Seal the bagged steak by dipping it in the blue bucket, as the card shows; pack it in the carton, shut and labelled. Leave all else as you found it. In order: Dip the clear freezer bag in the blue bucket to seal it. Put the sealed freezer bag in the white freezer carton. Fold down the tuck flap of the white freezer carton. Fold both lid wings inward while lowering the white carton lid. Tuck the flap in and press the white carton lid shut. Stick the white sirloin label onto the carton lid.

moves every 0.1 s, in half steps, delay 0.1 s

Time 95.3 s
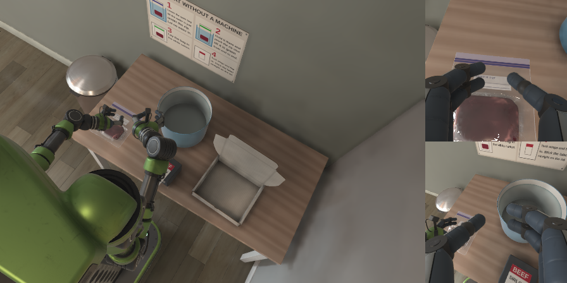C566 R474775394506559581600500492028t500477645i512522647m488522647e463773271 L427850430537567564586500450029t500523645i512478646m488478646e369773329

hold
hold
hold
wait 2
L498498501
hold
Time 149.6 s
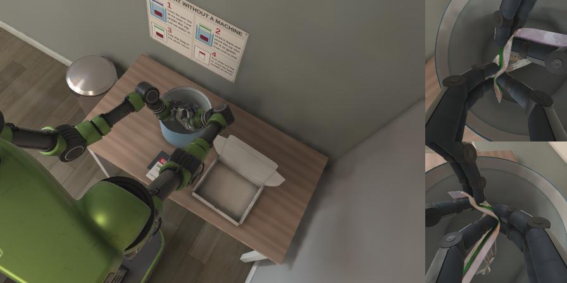C566 R508822426454560565569478569000t500494646i512505647m488503647e505749334 L494823426535581547531537412000t500508647i512495648m488494648e405766358

L497498497t500474485i500521489m500519490
L497498497
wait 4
Lt500475486
Lt500482490i500514492m500513493
Lt500496496i500502497m500502497
Lt500505499i500494499m500495499
Lt500507499i500492499m500494499
Lt500508500i500492499m500493500
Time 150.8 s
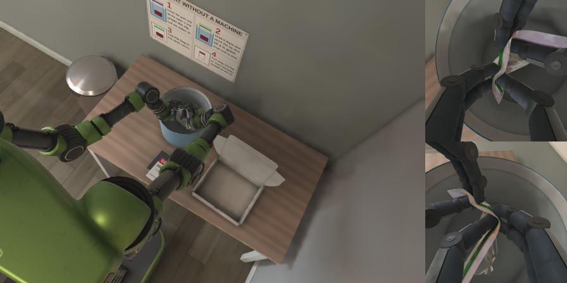C566 R508822426454560565569478569000t500494646i512505647m488503647e505749333 L495823426535581547531537412000t500507645i512494647m488493646e405766358

Lt500504500i500495500m500496500
Li500499500m500499500
Lt500499500
hold
hold
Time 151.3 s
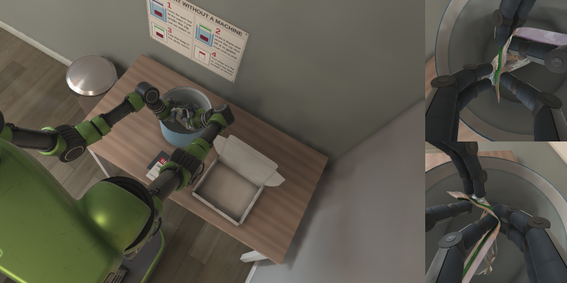C566 R508822426454560565569478569000t500494646i512505647m488503647e505749334 L494823426535581547531537412009t500514645i512488646m488487646e405766358

hold
R497468499503500497500 L483464507508500494500t500503500i500497500m500498500
R497440497507500491500 L469428513517500489500t500511500i500489500m500489500
R496418495510500487500 L455404516522500485500t500519500i500481500m500481500
R493412494511500485500 L449404512519498484500t500517500
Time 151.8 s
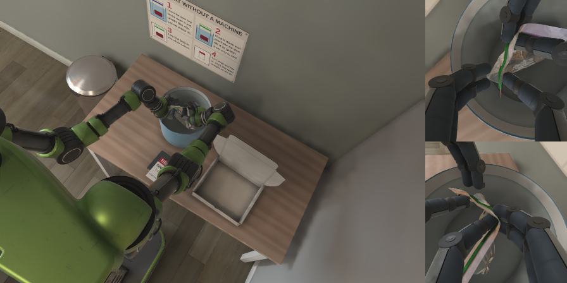C566 R508817426456560566568474569000t500494646i512505647m488503647e503752330 L492816428538577551533541415019t500519645i512483646m488483646e402767356

R494412496511500485500 L446418505511498478500
R497414497512500487500 L446434500501498471500i500495500m500495500
R497412499512500487500 L442450496493498466500
R497408499514500488500 L440456490487498462500
R497404497516500487500 L438460486486498460500
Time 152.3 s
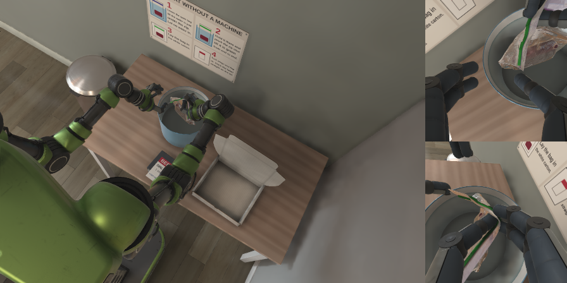C566 R508798426463559571564461566000t500494646i512505647m488503647e498759322 L480800429551567554542536417047t500533645i512469646m488469646e391771349

R496400495519500488500 L439460484486498460500
R496398495521500489500 L439460484486498460500
R497398493523500488500 L439460484486498460500
R495410483523500488500 L439462484486498460500
R490428465521500489500 L443464487487498462500
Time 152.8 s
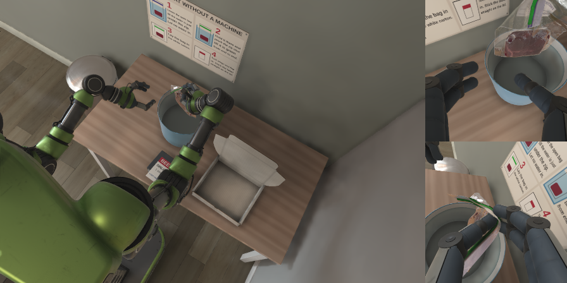C566 R507776425468551580560446559000t500494646i512505647m488503647e495762319 L467791425569555548550512414047t500533645i512469646m488469646e381773339

R484456440520500490500 L459474491489500474500
R477480417518500491500 L480486493495500487500
R473496403518500491500
R471500397518500491500
R471502397518500491500
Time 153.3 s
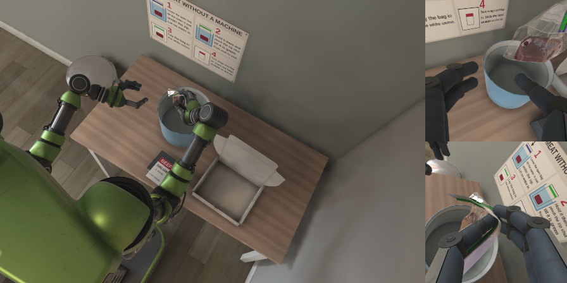C566 R503769411472542586556434550000t500494646i512504647m488503647e489768306 L461787424576547545551500414047t500533645i512469646m488469646e377774334

R470502395518498491500
R471502397518498491500
R473502403516498491500
R481502432513500495500
R488500466
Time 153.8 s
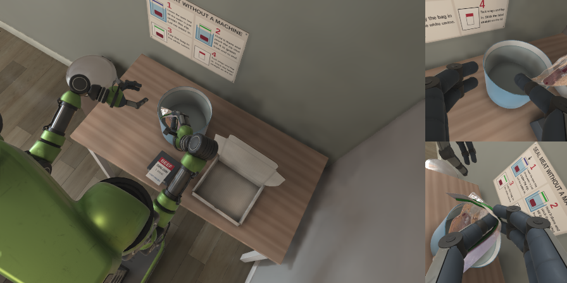C566 R497769389475533591550424542000t500494646i512504647m488503647e476774283 L461787424576547545551500414047t500533645i512469646m488469646e377774335

hold
hold
hold
R499498498
L497498497
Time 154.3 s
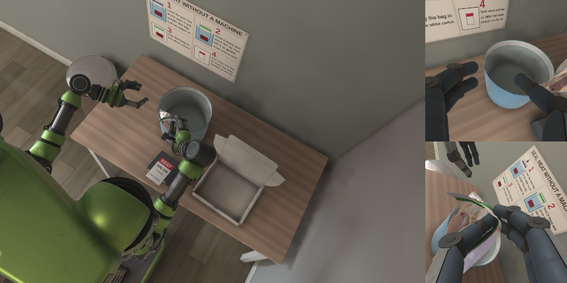C566 R497769387475531592550423540000t500494646i512504647m488503647e473774279 L461787424576547545551500414047t500533645i512469646m488469646e378774335

R500498494
R500500494
hold
hold
hold
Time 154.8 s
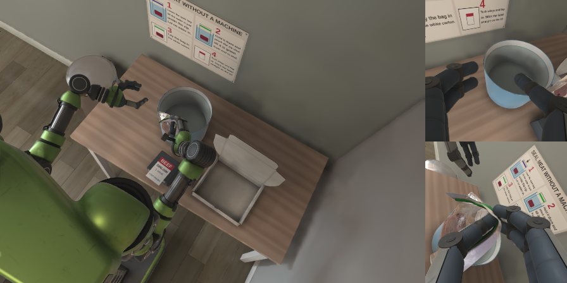C566 R497769386475531592550423540000t500494646i512504647m488503647e473774279 L461787424576547545551500414047t500533645i512469646m488469646e378774335

hold
R499498498
hold
hold
B500499500
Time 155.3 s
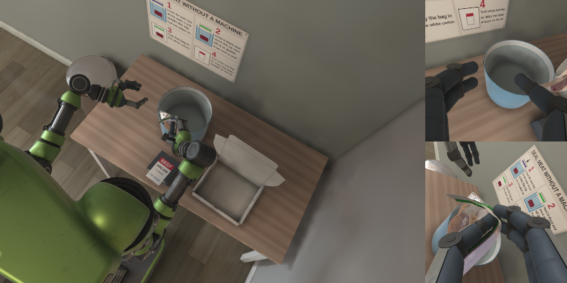C566 R497769386475531592550423540000t500494646i512504647m488503647e473774279 L461787424576547545551500414047t500533645i512469646m488469646e378774335

B498493501
B495484503
B492474506
B490464508
B487455509
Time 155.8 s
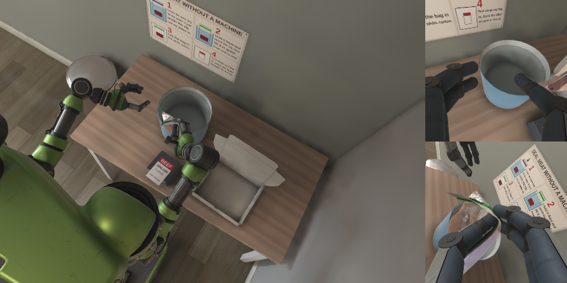C566 R500769382474531591549423541000t500494646i512504647m488503647e477774275 L464788420575547546552500415047t500533645i512469646m488469646e381774330

B485448510
B483443512
B482439514
B481436514
B481434514
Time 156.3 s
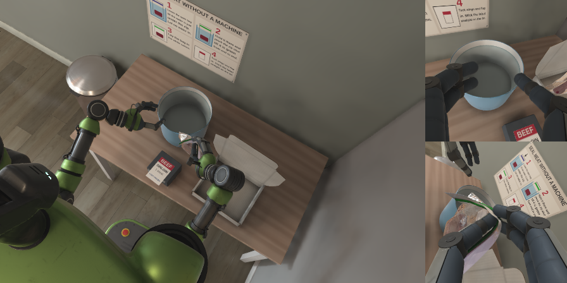C566 R519769364470531590548423542000t500494646i512504647m488503648e499774257 L481787399573547550556500417047t500533645i512469646m488469646e400774308

L501498497 B481434514
B482435514
B482439513
B484444512
B485450510
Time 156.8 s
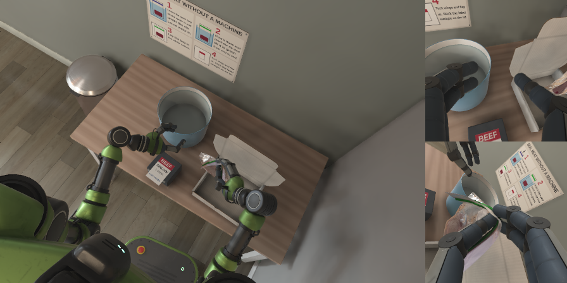C566 R541769343465531589546423545000t500494646i512504647m488503648e526774236 L502787377570547553560500420047t500533645i512469646m488469646e425774282

B488457509
B490466507
B493476505
B495486503
hold
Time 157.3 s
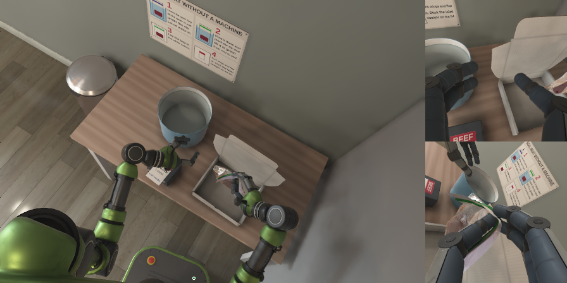C566 R554769333463531588545423546000t500494646i512504647m488503648e543774224 L513787366569547555562500422047t500533645i512469646m488469646e441774267

hold
hold
hold
hold
hold
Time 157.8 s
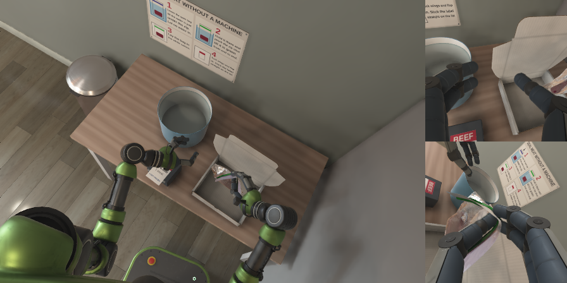C566 R553769334463531587544423546000t500494646i512504647m488503648e544774223 L512787366569547555562500422047t500533645i512469646m488469646e442774266

hold
hold
hold
hold
hold
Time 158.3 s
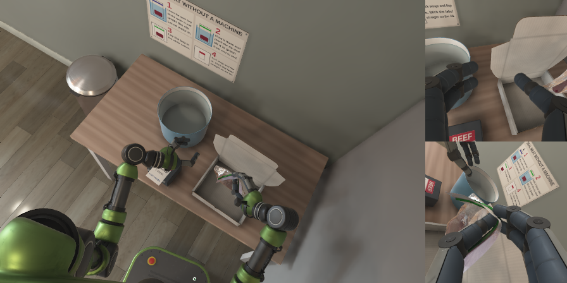C566 R553769333463531588544423546000t500494646i512504647m488503648e544774223 L513787366569547555562500422047t500533645i512469646m488469646e442774266

hold
R500536496488508507500 L501528493503510497500
R501576493475514512500 L503558490504520494500
R501606491466520518500 L504580488505528491500
R501610491464522519500 L504578488505530491500
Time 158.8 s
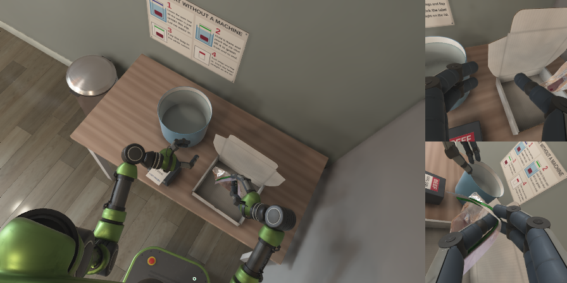C566 R553777333466537586550430550000t500494646i512504647m488503648e543774222 L513793365574545551557500418047t500533645i512469646m488469646e442774267

R501612491464522519500 L500556489504522494500
R500610489464520519500
R497608486469516515500
R495606483473512513500
R491604482480506510500 L501498497
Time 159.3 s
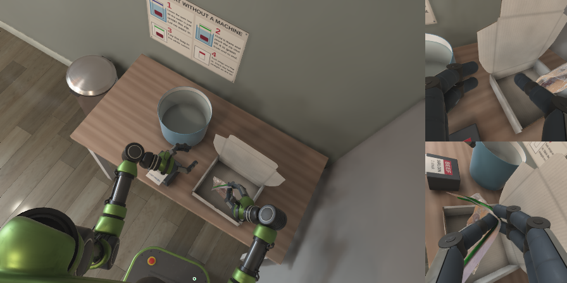C566 R554803331472554579566451557000t500494646i512505647m488503647e542774220 L514802363581541542547500411047t500533645i512469646m488469646e443774271

R490602480484502509500
R492598486488500507500
R498592494490500506500
R509582511
R519572525
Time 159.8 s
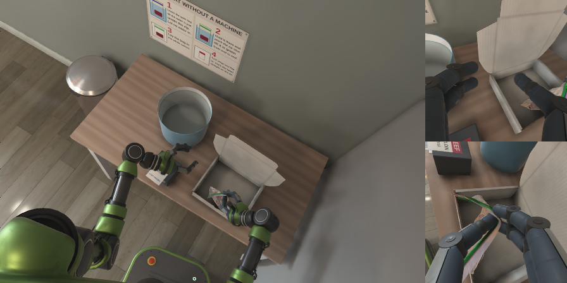C566 R552825328469560574570462560000t500494646i512504647m488503647e543774221 L514802363581541543547500412047t500533645i512469646m488469646e443774271

R527562539
R532556547
R536552552
R537550554
R536548550
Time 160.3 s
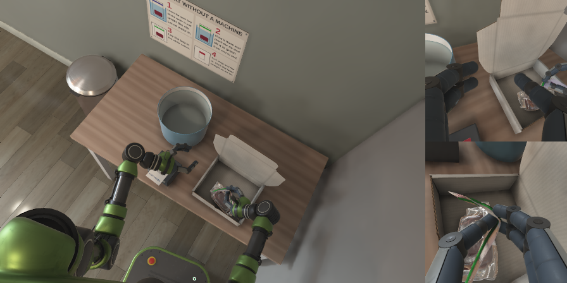C566 R559839338469561573570463561000t500494646i512504647m488503647e549773233 L514802363581541543547500412047t500533645i512469646m488469646e443774271

R533546549
R530546542501502497500
R527546539
R524548533503500497500
R522546532
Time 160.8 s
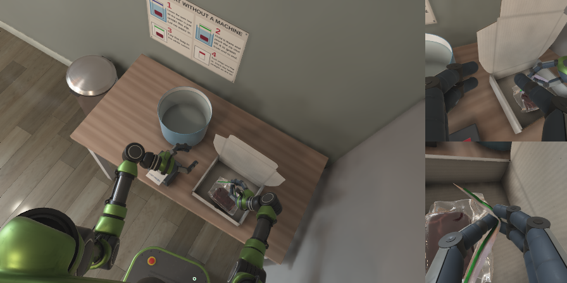C566 R566849348470560574570462560000t500494646i512504647m488503647e558769249 L514802363581541543547500412047t500533645i512469646m488469646e443774271

R521546530
R518542529501500497500i500481490m500482490
R514528518t500514491i500488493m500490493
R505514507t500497498i500505498m500506498
Rt500483500i500515499m500518499
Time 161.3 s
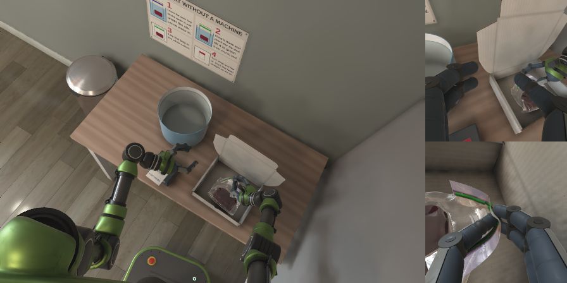C566 R570858355470559575569460560000t500494645i512505647m488503647e568759267 L514802363581541543547500412047t500533645i512469646m488469646e443774271

Rt500480501i500520500m500521500
Rt500482501i500518501m500519501
Rt500492500i500509500m500509500
Rt500498500i500503500m500503500
Rt500501500
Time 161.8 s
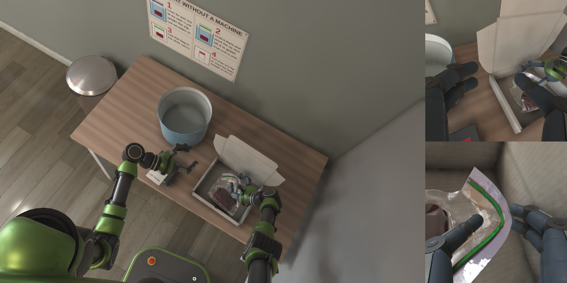C566 R570859355470560575569460560033t500474645i512524646m488525646e569758269 L514802363581541543547500412047t500533645i512469646m488469646e443774270

Rm500499500
hold
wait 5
R500496496
R504482488
R509466475
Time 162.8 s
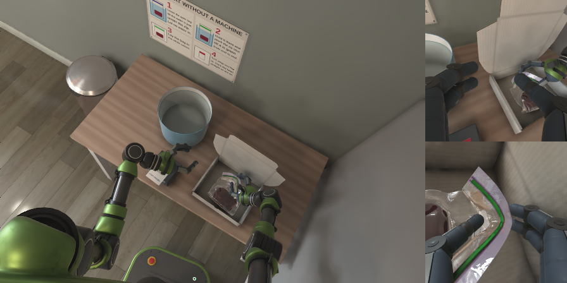C566 R570859355470560574569460560032t500475645i512524646m488524646e569758269 L514802363581541543547500412047t500533645i512469646m488469646e443774271

R511454463 L498498496
R512446461502502499500
R508442462500502496500
R502438467500504489500
R492432471498506479500
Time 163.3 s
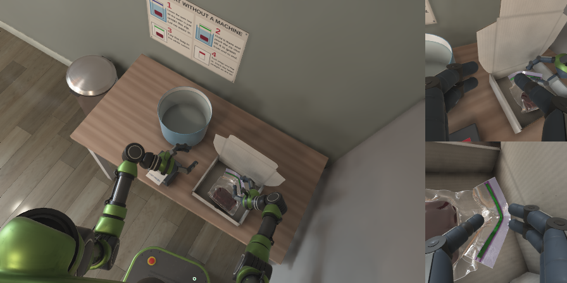C566 R572850348471560575569460559032t500475645i512524646m488524646e561768252 L514802363581541543547500412047t500533645i512469646m488469646e443774270

R483426475497508471500
R478420477496510463500
R476416478495512461500
R476416478495512461500
R476418478495512461500
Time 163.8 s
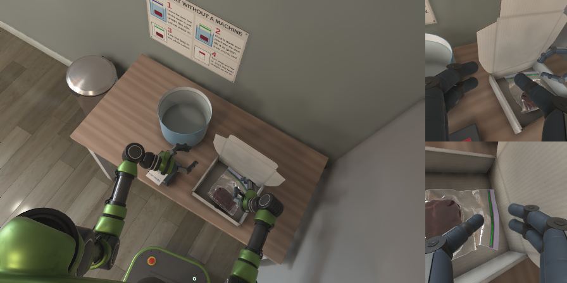C566 R570834343490567573563447557032t500475645i512524646m488524646e550773235 L514802363581541543547500412047t500533645i512469646m488469646e443774271

R476418478495512461500
R476420479495512461500
R482440483497508471500
R490466491
hold
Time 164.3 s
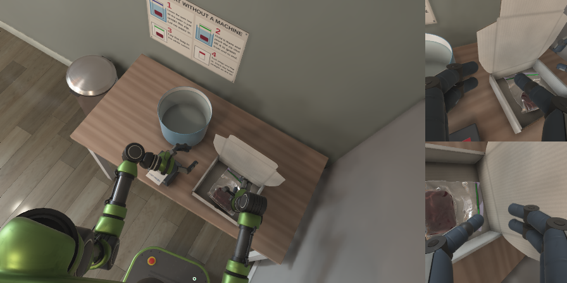C566 R565817338516570570550433555032t500475645i512524646m488524646e545774225 L514802363581541543547500412047t500533645i512469646m488469646e443774271

hold
hold
hold
hold
R499500498
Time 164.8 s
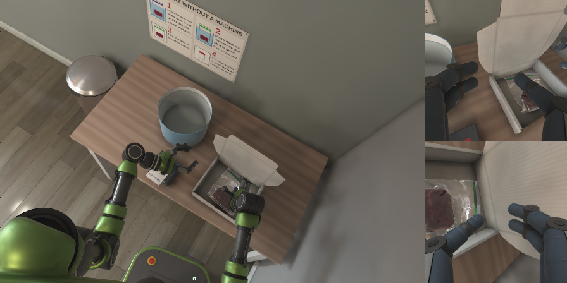C566 R565816338517569570549432555032t500475645i512524646m488524646e544774225 L514802363581541543547500412047t500533645i512469646m488469646e443774271

R497500499
R498500501
R498500501
hold
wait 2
R500460515498504490500t500497500i500502500m500503500
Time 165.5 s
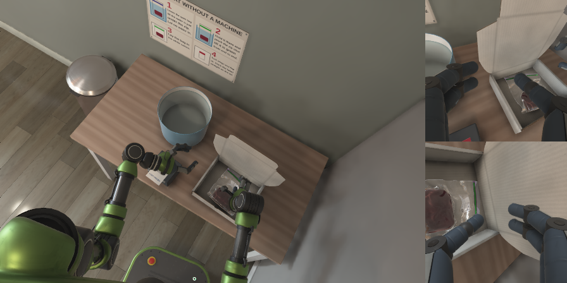C566 R565816338517569570549432555032t500475645i512524646m488524646e545774225 L514802363581541543547500412047t500533645i512469646m488469646e443774271

R499422535494510481500
R499394550493512473500
R500390552490514471500
R504392552491512473500i500501500
R509396555493510477500
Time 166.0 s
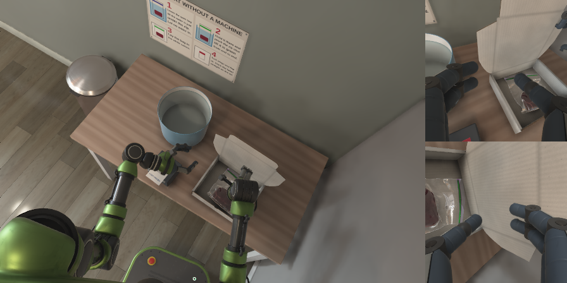C566 R565801345531569566543428555037t500472645i512526646m488526646e546773235 L514802363581541543547500412047t500533645i512469646m488469646e443774271

R522412558496508484500
R533430560i500501500
R538460556
R536486550501500497500t500499500i500501500m500501500
R531510544503500497500
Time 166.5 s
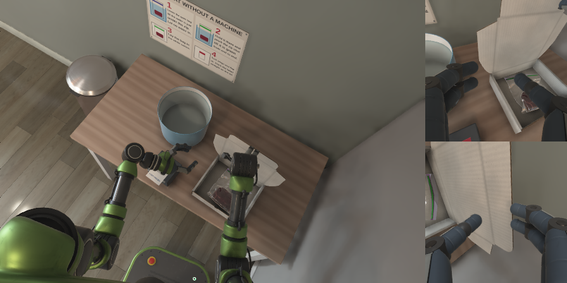C566 R570784358542567561538426555037t500472645i512527646m488527646e547768255 L514802363581541543547500412047t500533645i512469646m488469646e443774270

R525522535507500495500
R520534527513500490500
R516542517521500487500t500499500i500501500m500501500
R508546510527500482500
R506542504532500478500t500498500i500502500m500502500
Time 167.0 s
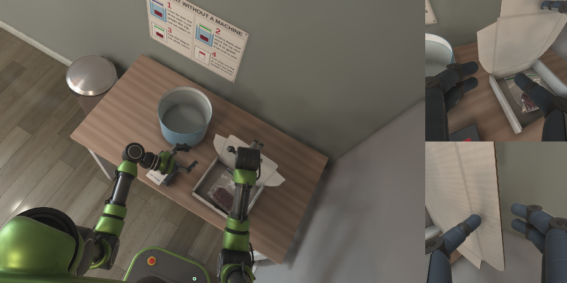C566 R576789367545561565534421550039t500471645i512527646m488527646e548767257 L514802363581541543547500412047t500533645i512469646m488469646e443774270

R503534501535500475500t500499500
R502528499537498474500
R500524500540500475500
R502526499540500475500t500499500
R503530501537500474500i500499500m500499500
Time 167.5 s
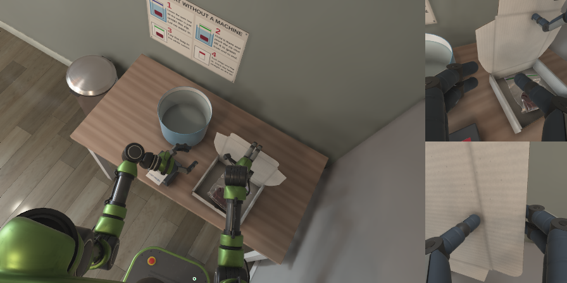C566 R577795368554533578519406527043t500470645i512531647m488531647e545771244 L514802363581541543547500412047t500533645i512469646m488469646e443773270

R503536501537500474500t500497501i500497500m500497500
R503542501533500476500t500499501i500497500m500498500
R502548499532500478500t500504500i500492499m500492499
R498556496524498484500t500511498i500486498m500486498
R496564491517498489500t500516494i500481496m500481496
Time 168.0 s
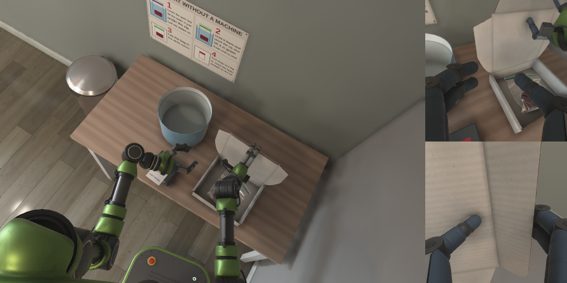C566 R578800369557501582501400501049t500472645i512538647m488538647e544773238 L514802363581541543547500412047t500533645i512469646m488469646e443773271

R495564489t500493501i500495500m500495500
R495562487503500497500m500497500
R496544491
R499526492i500495499
R500512496i500493499m500492499
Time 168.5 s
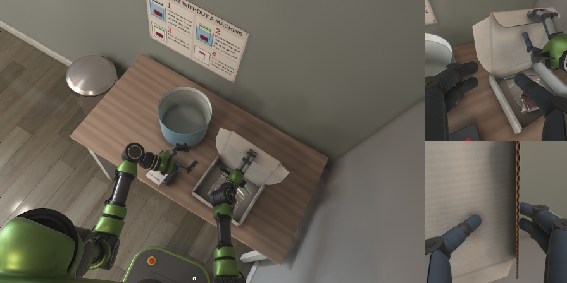C566 R577812368556491583495400492049t500470645i512536648m488536647e544773238 L514802363581541543547500412047t500533645i512469646m488469646e443774271

Rt500499500i500491499m500491499
Ri500490498m500490499
Ri500489498m500489498
Ri500489498m500489498
Ri500489498m500488498
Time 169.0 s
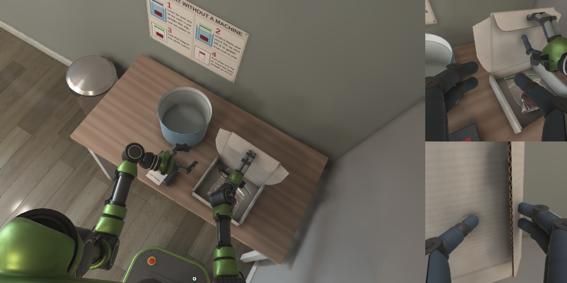C566 R576813368556491583495400492050t500468646i512535647m488535647e544773238 L514802363581541543547500412047t500533645i512469646m488469646e443774271

Ri500489498
Ri500489498m500489498
Ri500489498m500489498
hold
hold
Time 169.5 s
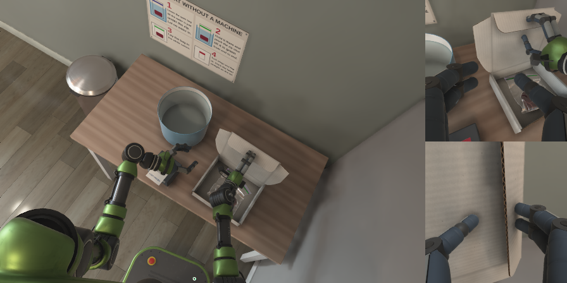C566 R576813368556491583495400492046t500468646i512531646m488531647e544773238 L514802363581541543547500412047t500533645i512469646m488469646e443774271

hold
Ri500493499
R502502495t500499500i500495499m500494499
R491494478493502505500 L504502500
R481488458487500512500i500496499m500495499 L510508504502502499500
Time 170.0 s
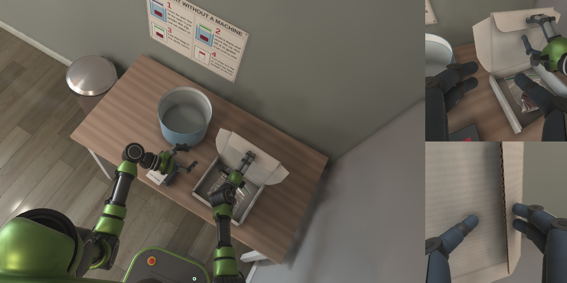C566 R576813368556491583495400492044t500468646i512529646m488529646e544773238 L514802363581541543547500412047t500533645i512469646m488469646e443774271

R484486444489498522500i500497499m500496499 L513510505
R495490441495494530500m500497499 L513510505501502497500
R510496444503492538500i500499500m500498499 L513508505501502497500
R517498446508490540500 L515510505
R521500446511490543500i500503501m500499500 L516512507502502499500
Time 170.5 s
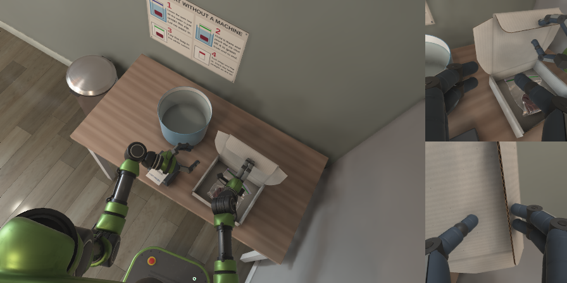C566 R574811358553504585511401497043t500467646i512527645m488529646e544774226 L516804365582540542546500411047t500533645i512469646m488469646e443773273

R522500448511490543500i500504501 L516512507502502499500
R522500448511490543500i500504501m500499500 L514510507501502497500
R520500449511490543500 L513510505
R520500449511490543500i500501500m500501500 L513510505499504498500
R519498451510490541500m500502500 L513510505
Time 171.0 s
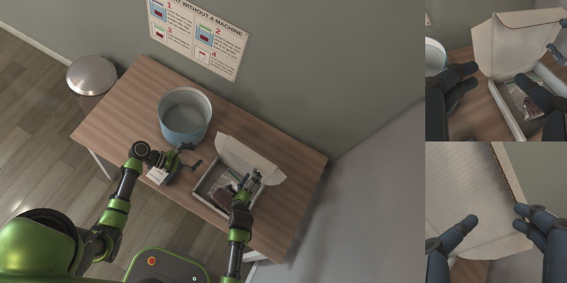C566 R578812347544513589542410492046t500467646i512531647m488529646e542773213 L519807366583538541544500410047t500533645i512469646m488469646e445773276

R520498455508492542500m500503501 L513510505502504499500
R521498457508492542500 L513512505
R523498460507492543500 L513512505501502497500
R526500463507492543500 L514510507501502497500
R528502467505494543500 L514510507
